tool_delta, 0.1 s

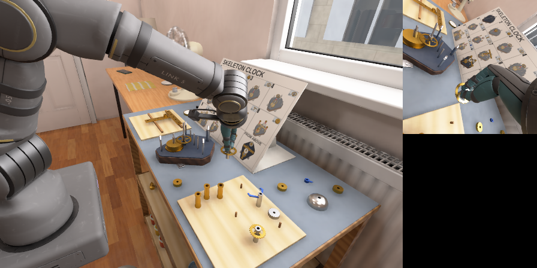R 77 314 484, 0 100 0, 32 0 95, 3, tips 13 29 105, 20 42 106, 5 48 106. Base. Camera 428, 0 50 87, 100 -1 0

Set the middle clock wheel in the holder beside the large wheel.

R555539479500500488497t501505499i500501500m500497499
